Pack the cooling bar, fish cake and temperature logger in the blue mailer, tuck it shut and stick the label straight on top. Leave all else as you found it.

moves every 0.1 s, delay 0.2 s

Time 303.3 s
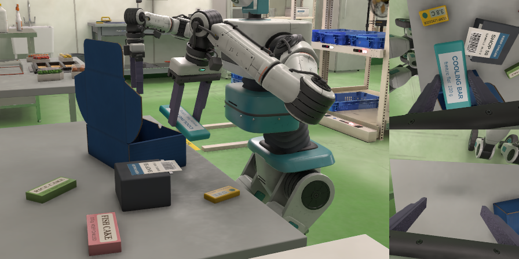C515 R442575686500600500524500403128e484521746 L486572549480595525417497444062e554546494

L472507556500500497500e439493524
L469507555499500497500e440488530
L466508553497500497500e441487538
L464508549494500496500e444480543
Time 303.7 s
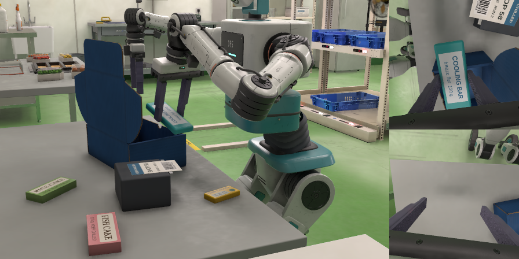C515 R442575686500600500524500403128e484522746 L474575574485596523417500444062e526547502

L461508544492500494500e448471549
L458508537490499493500e454470555
L463507527490499493500e465474551
L471505516491500495500e478477541
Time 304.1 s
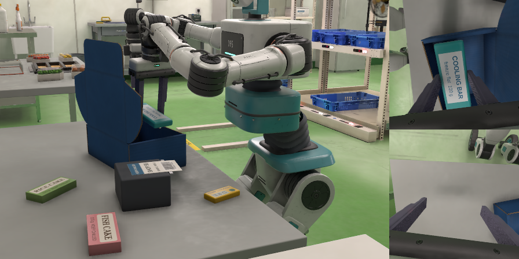C515 R442575686500600500524500403128e484522746 L459578595493599512417501444062e501537522

Re501499500 L483502507495500498500e489485522
L493500502
hold
hold
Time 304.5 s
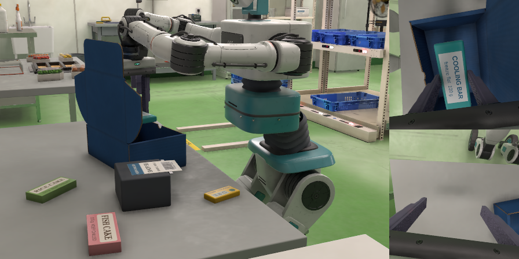C515 R442575686500600500524500403128e484521746 L449580601499600500418499443062e490527540

L500511500
L500522500
L500533499500500499500
L500539500
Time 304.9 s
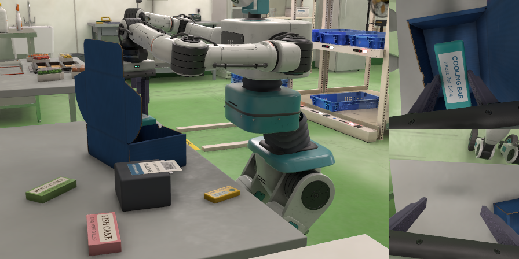C515 R442575686500600500524500403128e484521747 L449585601499600500418500443062e490530539

L500543500
L499542500
L500535500
L500527500
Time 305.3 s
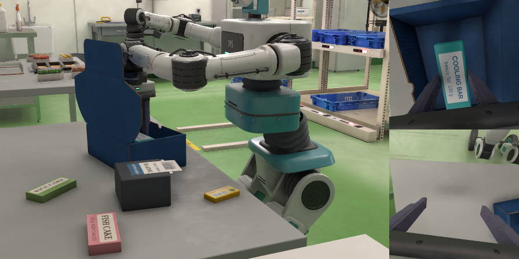C515 R442575686500600500524500403128e484521747 L448601601500600500418500443062e491537539

L500519500e501506500
L500513500500499500520
L500506500
hold
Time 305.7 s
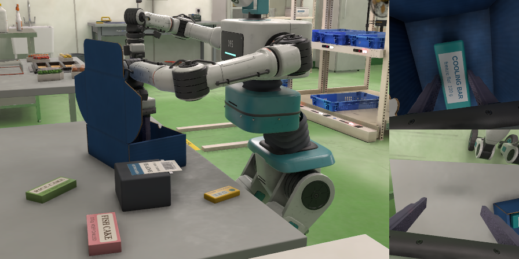C515 R442575686500600500524500403128e484521747 L448612601500600500418500443062e491543539

hold
hold
hold
hold
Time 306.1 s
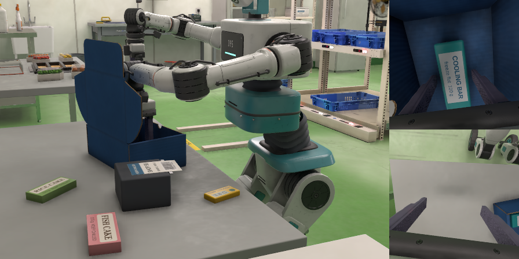C515 R442575686500600500524500403128e484521747 L448613601500600500418500443082e491544539

hold
L500487500
L500472500
L500461500
L501456499
L503454496
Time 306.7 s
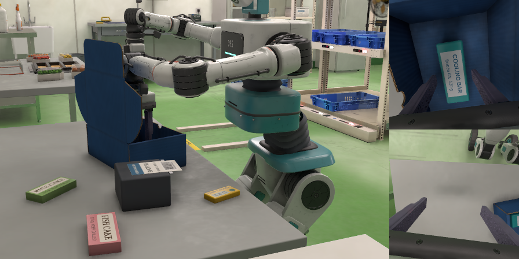C515 R442575686500600500524500403128e484521747 L448605601500600500418500442082e491541539

L509456491499501499500
L521469476499502499500e511482477
L532482462498503499503e522487461
L539489455498503499500e529485456
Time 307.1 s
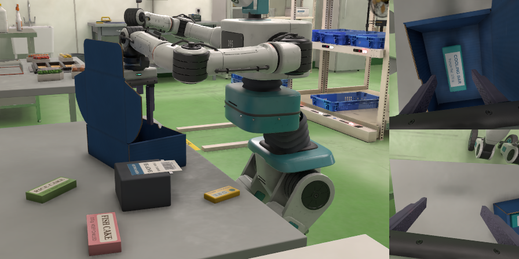C515 R442575686500600500524500403128e484520747 L453585596500600499417500444082e493530534

L541491455498503498504e533485458
L540491455498504498500
L540491455498504498500e540494462
L541491455498503498500e543492466
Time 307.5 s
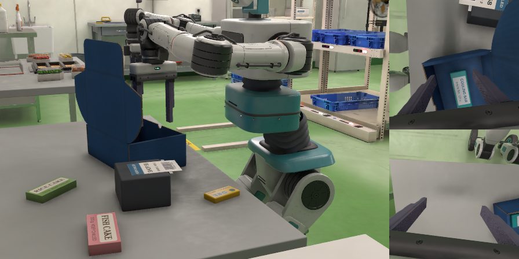C515 R442576686500600500524500403128e484521747 L468581578501600497415499447086e503526519

L541491454497503498503
L541491454497504498500
L538491454498504498500
L530494450498504498500
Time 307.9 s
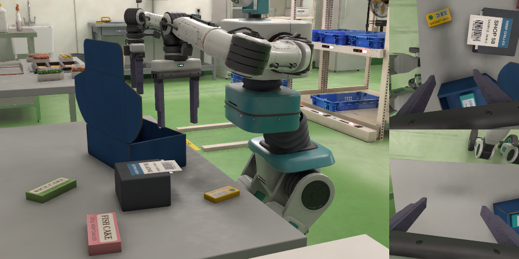C515 R442575686500600500524500403128e484521747 L487576556502600493412498453089e527524500

L518499446497504497504
L496506447496504497500
L475511450496504498500
L465515452497505498500e495503501
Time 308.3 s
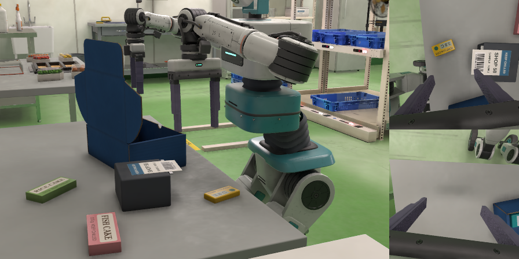C515 R442575686500600500524500403128e484521747 L494575534503599490409499458093e546526493

L462516453497505499503e490501502
L461515454496504500500
L461515454496504500500
L460516454496505499500
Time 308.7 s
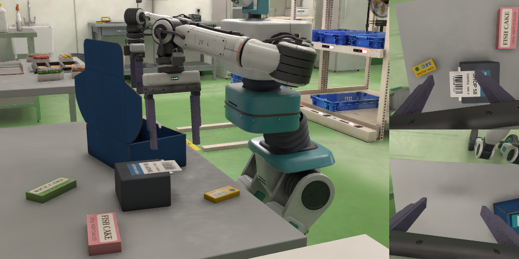C515 R442575686500600500524500403128e484521747 L478581514505599486407500464096e542527494

L460516453496505499504
L460516453496505500500
L461516454496505500500
L462515455496504500500
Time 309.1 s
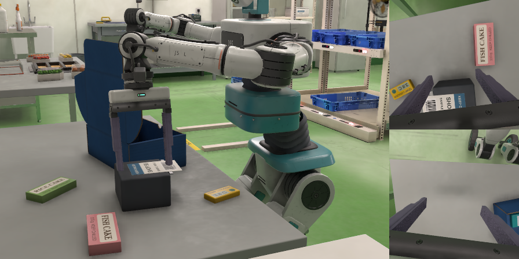C515 R442575686500600500524500403128e484521747 L461587494506598482404501471100e531529498

L464514457496504500500
L471511466497504500500
L480508477497503501503
L489504488
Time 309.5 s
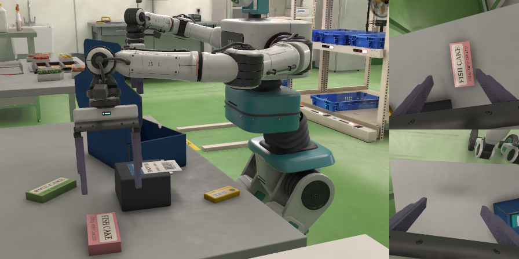C515 R442575686500600500524500403128e484521747 L447593477507597479403502476100e516531507

hold
hold
hold
hold
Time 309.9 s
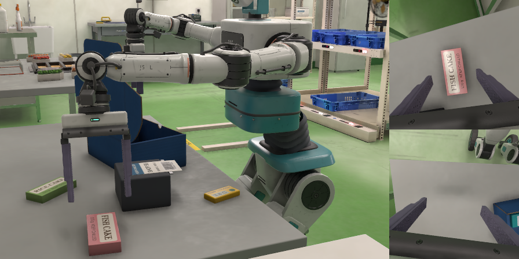C515 R442575686500600500524500403128e484521747 L444594475505597477403500477103e513531509

hold
L501514498500500500496
L502527497500500500488e500509499
L503535496e501512499
L502535497500500500479e500514501
